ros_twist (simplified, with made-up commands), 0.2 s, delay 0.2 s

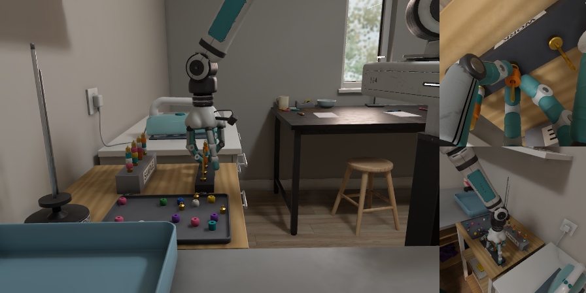R 544 -246 53, 0 0 -100, 99 -15 0, 12, tips 0 -14 146, 100 -33 140, 8 12 146, -8 11 146, -89 -29 145. Base. Camera 632 669 313, -14 -96 -24, -99 15 -2

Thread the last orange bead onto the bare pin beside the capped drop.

twist: {linear: {x: -0.001, y: -0.001, z: -0.003}, angular: {x: 0.00, y: 0.00, z: 0.00}}
gripper: {position: 0.015}
thumb: {thumb_x: 0.000, thumb_y: -0.008, thumb_z: 0.003}
index: {index_x: 0.000, index_y: 0.000, index_z: 0.000}
middle: {middle_x: 0.003, middle_y: 0.008, middle_z: 0.002}
ring: {ring_x: -0.005, ring_y: 0.006, ring_z: 0.002}
little: {little_x: 0.000, little_y: 0.000, little_z: 0.000}
cmd_vel: {linear: {x: 0.000, y: 0.000}, angular: {z: 0.00}}
